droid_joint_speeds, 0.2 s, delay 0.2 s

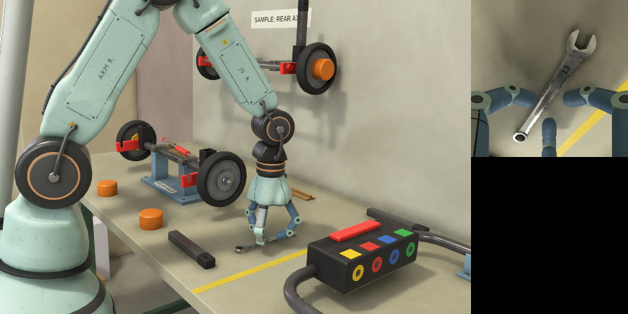R joints 17 13 122 5 34 67, 359 -116 11, 0 -1 -100, 4 -100 1, 35, tips 0 -25 133, 22 13 133, -22 12 133. Torso joints 157. Base. Camera -215 -772 422, 57 78 -25, 81 -59 2

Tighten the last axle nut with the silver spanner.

[0.00, 0.01, 0.00, 0.00, -0.01, 0.00, 0.77, 0.000, 0.010, -0.005, -0.013, -0.010, -0.004, 0.009, -0.007, -0.002, 0.000, 0.000, 0.000, 0.00]
